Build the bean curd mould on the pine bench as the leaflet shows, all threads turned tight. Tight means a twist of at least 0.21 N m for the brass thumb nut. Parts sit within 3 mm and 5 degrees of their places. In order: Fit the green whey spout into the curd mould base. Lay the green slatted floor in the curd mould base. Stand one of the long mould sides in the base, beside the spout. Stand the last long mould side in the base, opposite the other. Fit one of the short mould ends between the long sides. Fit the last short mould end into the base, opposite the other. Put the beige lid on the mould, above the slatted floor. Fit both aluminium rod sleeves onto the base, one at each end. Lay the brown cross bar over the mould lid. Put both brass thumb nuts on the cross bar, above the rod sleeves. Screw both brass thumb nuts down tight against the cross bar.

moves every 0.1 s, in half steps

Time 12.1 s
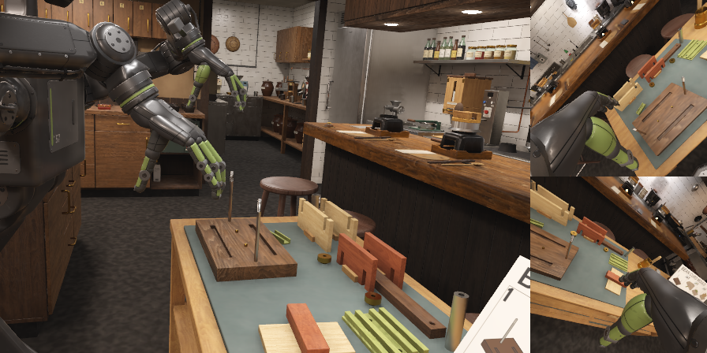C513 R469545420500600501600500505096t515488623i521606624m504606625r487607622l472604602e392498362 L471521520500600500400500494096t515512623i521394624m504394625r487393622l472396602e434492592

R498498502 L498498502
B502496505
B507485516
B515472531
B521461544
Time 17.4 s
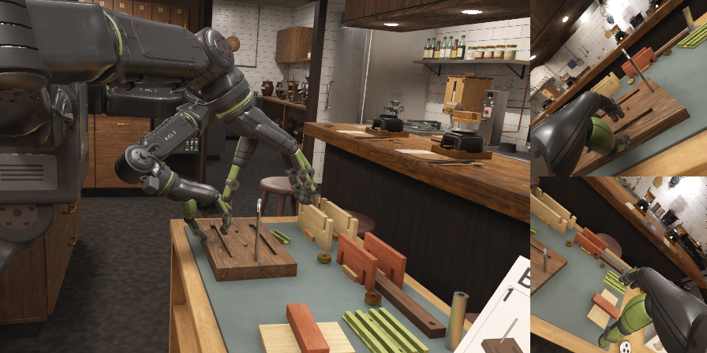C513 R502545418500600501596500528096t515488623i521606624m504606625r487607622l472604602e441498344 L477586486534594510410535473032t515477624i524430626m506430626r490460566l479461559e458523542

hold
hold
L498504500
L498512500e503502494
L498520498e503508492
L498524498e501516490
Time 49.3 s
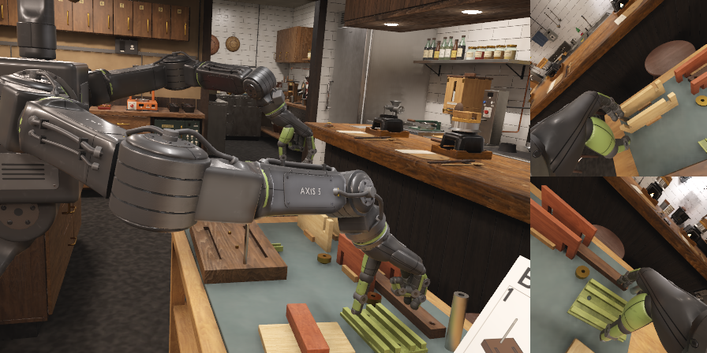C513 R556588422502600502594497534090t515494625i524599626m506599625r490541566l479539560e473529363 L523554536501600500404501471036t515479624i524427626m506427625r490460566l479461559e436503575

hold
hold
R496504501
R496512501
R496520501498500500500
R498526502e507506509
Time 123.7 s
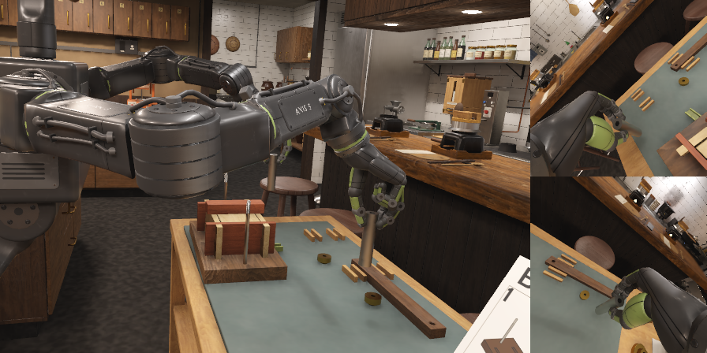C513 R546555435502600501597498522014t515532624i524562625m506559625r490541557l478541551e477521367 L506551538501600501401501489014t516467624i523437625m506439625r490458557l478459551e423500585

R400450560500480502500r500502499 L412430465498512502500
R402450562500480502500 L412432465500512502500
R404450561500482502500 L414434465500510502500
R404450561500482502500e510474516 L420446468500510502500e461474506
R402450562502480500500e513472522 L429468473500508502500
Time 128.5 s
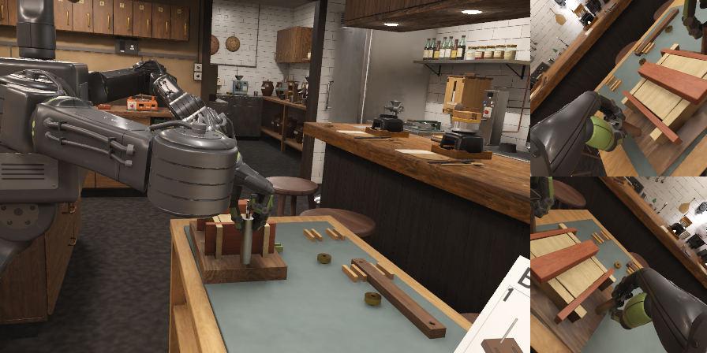C513 R495573465502600505586496551014t515532624i524562625m506559625r490543556l478541551e480528372 L479574527502600500400502500014t514467624i523437625m506439625r490457556l478458551e414509592

L498504500
Lt502488496
hold
hold
Rt500506499i499496499m500496499 Lt501494498i500504499m500503499
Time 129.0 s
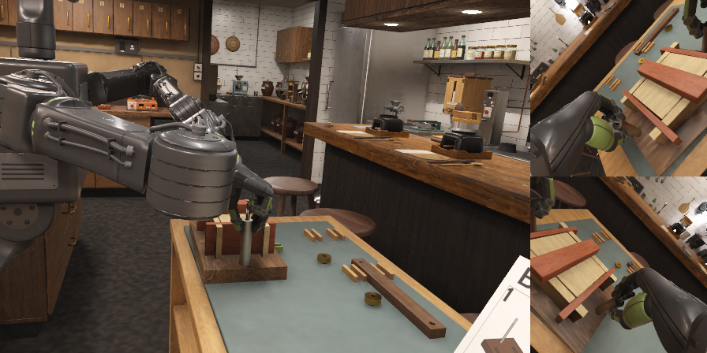C513 R495574465502600505586495551014t515532624i524562625m506559625r490543556l478541551e480529372 L479574527502600500400502500014t514467624i523437625m506439625r490457556l478458551e414510592

Rt500501500i500500501m500500501 Lt499500500i500500501m500500501
Rt500498500i500502500m500502500 Lt500502500i500498500m500498500
R498500500t500496500i500504500m500504500 Lt500504500i500496500m500496500
Rt500490500i500511499m500513499r500499502l500499502 Lt500511500i500489499m500489499r500501502l500501501
Rt500487500i500513500m500517500r500497503l500499504 Lt500515500i500485500m500485500r500500504l501502505
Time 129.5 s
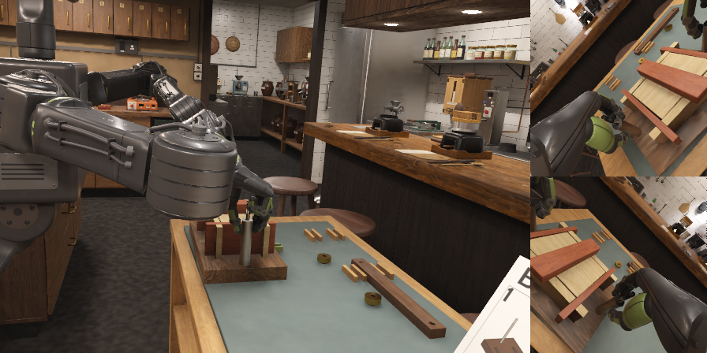C513 R495574465502600505586496551024t515527624i524567626m506564625r490543556l478541552e480529373 L479574527502600500400502500024t514472624i524432625m506434625r490457556l478458551e414510592

Rt500490500i500509500m500513500r500498506l500499503 Lt501511500i500491500m500489500r500501504l500501504
Rt500495500m500505500r500499504l501499505 Li500497500r500502506l501502504
Rl501499504 Li500501500r500502505l500501504
Rr500500502l501499504 Lr500501504l501501504
R498488500r500500502 L498490500
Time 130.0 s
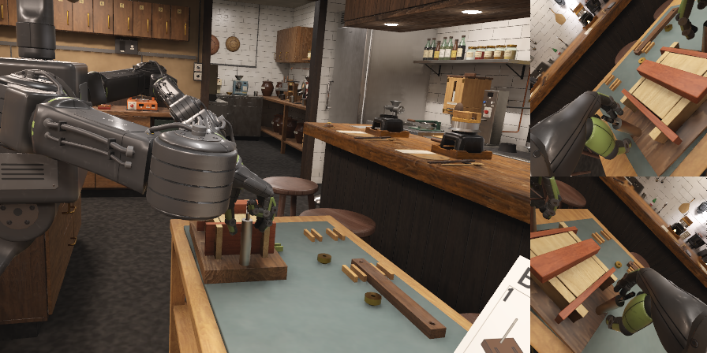C513 R495574465502600505586495551044t515517624i524576626m506576625r490540562l479539558e480529373 L479574527502600500400502500045t515483624i524423625m506423625r490460564l478461558e414510592

R498470500r500500502 L498474500r500500502
R502442498r500500502 L500458514l500500501
R509410497r500500502 L506448539502502500500e462474511
R535408493500502500500r500500502 L512456569e442486520
R574438491498506500500 L517476591500502500500e434504523
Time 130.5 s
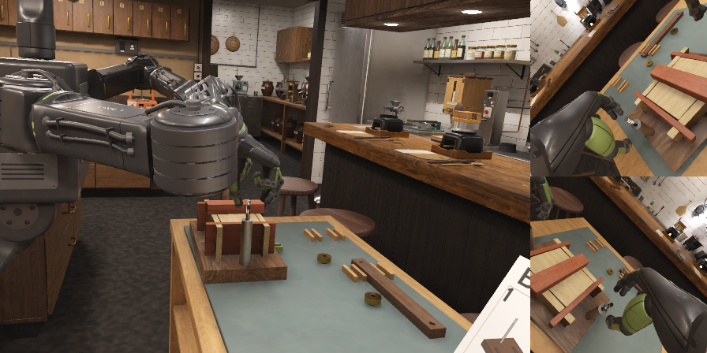C513 R499557465502600505586495551044t515517624i524576626m506576625r490540565l479539559e481521372 L481565535501600501400501501045t515483624i524423625m506423625r490460566l479461559e406506594

R605484489498510502500 L521496606500504500500e434514521
R615524489498510502500 L522502610500504500500
R615548487498512500500e508520513 L520502608500504500500
R614558485498512500500e511520520 L519500606
R612562484500514500500e516522531 L518502600502504500500
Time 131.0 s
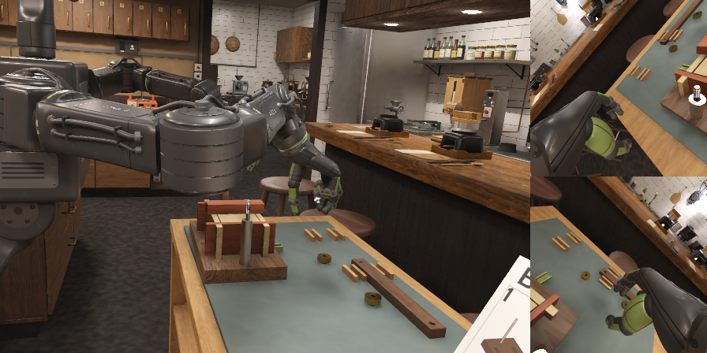C513 R529563462501600503591498542044t515517624i524576626m506576625r490540566l479539559e483523376 L486565564501600500400501504045t515483624i524423625m506423625r490460566l479461559e392510598

R609566486498514500500 L515506589
R611562486498512498500 L513510565
R611566486498512498500 L505520531
R603562487498512498500 L501516506
R591556487498510498500 L498508500
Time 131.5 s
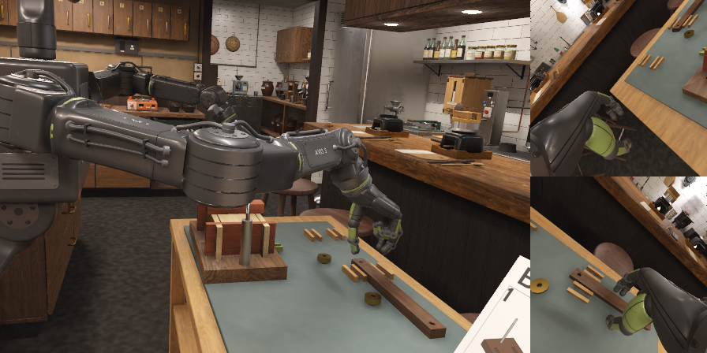C513 R559579459500600502595499531044t515517624i524576626m506576625r490540566l479539559e488530388 L489569579500600500400500505045t515483624i524423625m506423625r490460566l479461559e391512598

R564548491500506498500
R531538495500504498500e507512531
R509526497
R500510498
hold
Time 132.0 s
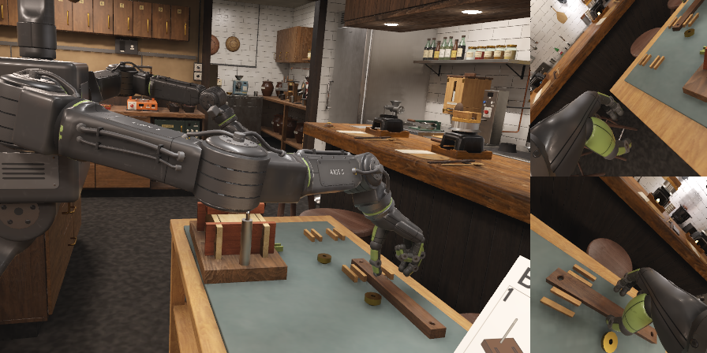C513 R568588458501600501596499528044t515517624i524576626m506576625r490540566l479539559e489533395 L489569579501600501400501505045t515483624i524423625m506423625r490460566l479461559e391512598

hold
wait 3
L499496496
hold
hold
hold
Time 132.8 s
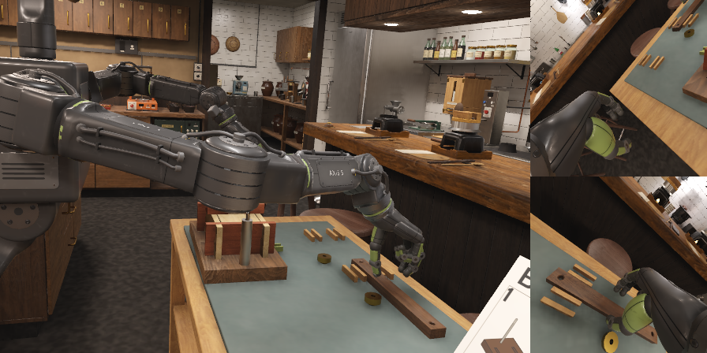C513 R568588458501600501596499528044t515517624i524576626m506576625r490540566l479539559e489533395 L489569578501600501400501505045t515483624i524423625m506423625r490460566l479461559e391512598

R496504497
R496512497
R496522497
R498528498
R498528498
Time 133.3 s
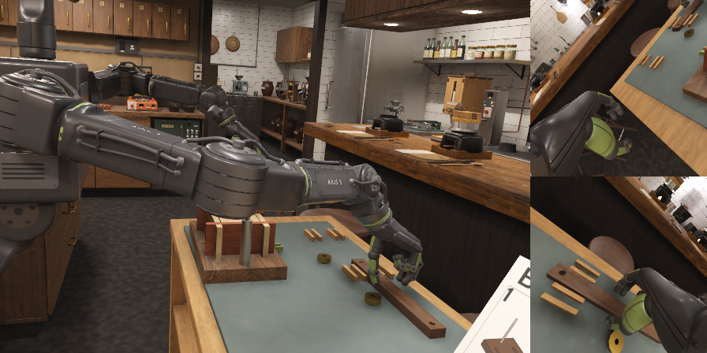C513 R568594458501600501596499528044t515517624i524576626m506576625r490540566l479539559e489535396 L489569578501600501400501505045t515483624i524423625m506423625r490460566l479461559e391512598

R498522500
R498516498
R498510498
hold
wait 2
Rt500505500i500495500m500495500
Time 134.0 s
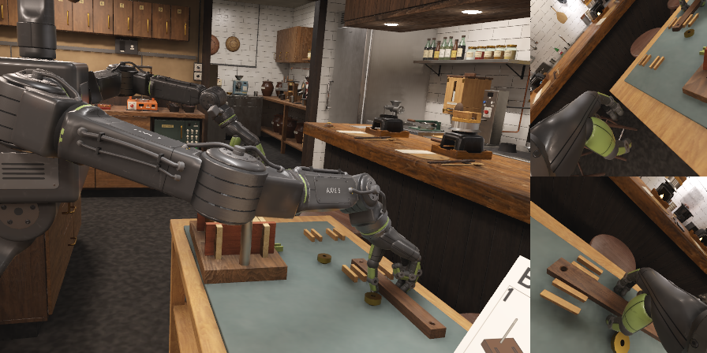C513 R568597458501600501596499528044t515517624i524576626m506576625r490540566l479539559e489538397 L489569578501600501400501505045t515483624i524423625m506423625r490460566l479461559e391512598

hold
Rt500505500i500495500m500495500
Rt500505500i500494500m500495500
Rt500504500i500495500m500495500
Rt500504500i500494500m500495500
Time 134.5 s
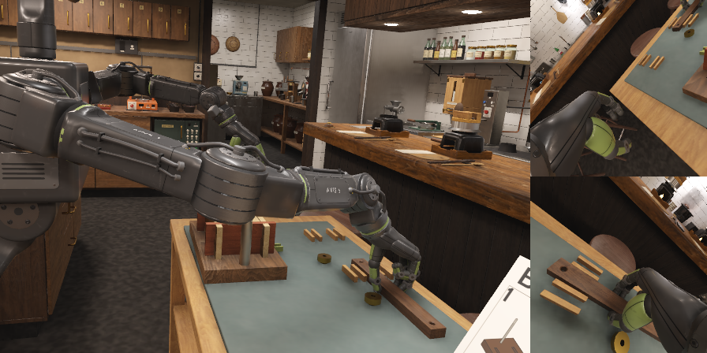C513 R568597458501600501596499528029t515524625i524568626m506569625r490540566l479539559e489537397 L489569579501600501400501505045t515483624i524423625m506423625r490460566l479461559e391512598

Rt500505500i500494500m500495500
Rt501505499i500497499m500498499
Rt502518495i499492497m500493497r500500498l500500498
Rt503529490i498488496m499488495r500500497
R498488498t503531488i498485495m499486494l501500497
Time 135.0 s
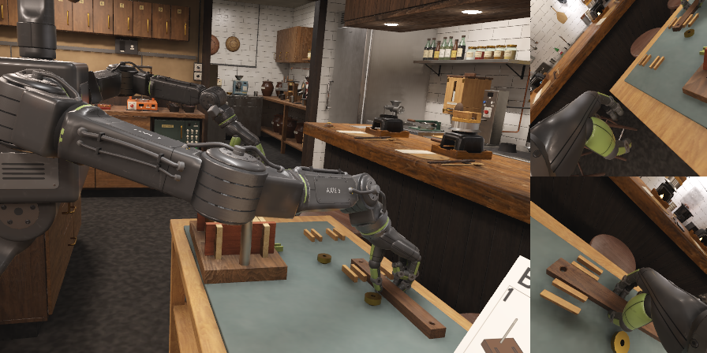C513 R568597458501600501596499528024t515527624i524566625m506566625r490540564l479539558e489538397 L489569579501600501400501505045t515483624i524423625m506423625r490460566l479461559e391512598

R496470497t503531489i498483495m499485494r500500497
R481450507t503530489r500500497l501501497
R454432522
R428426536r500500497l500500498
R408434545l500500498e499466480
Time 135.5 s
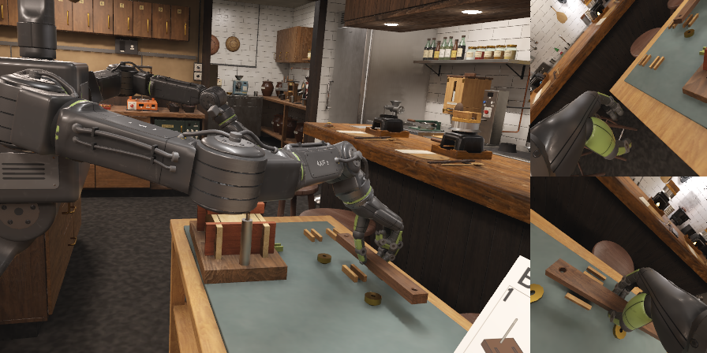C513 R557583464501600502596498528024t515527624i524565626m506566625r490540560l479540554e488532392 L489569578501600501400501505045t515483624i524423625m506423625r490460566l479461559e391512598

R397442551498500500500r500501497l500500498e501472492
R395446553e505478507
R397444553e508478517
R397446551500502502500r499501498l500501499e510478528
R397444553e511478534
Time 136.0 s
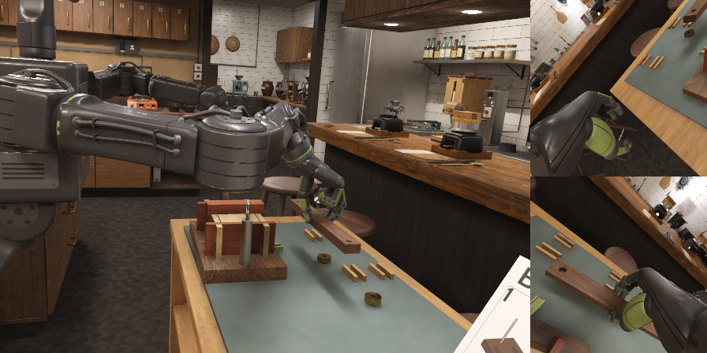C513 R529568478502600501596498527024t515527624i524565626m506566625r490541557l479540552e489526392 L489569579501600501400501505045t515483624i524423625m506423625r490460566l479461559e391512598

R395446553498500502500e513476546
R395444553t504531488r500502499l500501499e514468557
R395444553
R395442553
R395442551e504458580
